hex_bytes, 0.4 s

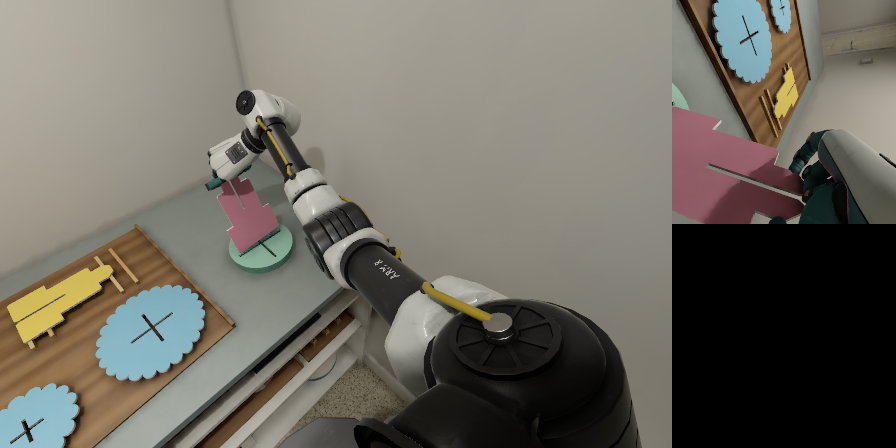R -264 479 625, -44 77 47, -69 6 -72, 26, tips 16 20 106, 16 76 108, 7 45 62, -11 43 56, -22 42 51. Base. Head -45 45. Camera 678, 0 71 70, 100 0 0

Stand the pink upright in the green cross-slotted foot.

82C7FD8467F081480DE20800800800800800800800800800800800800800800800800800800800800
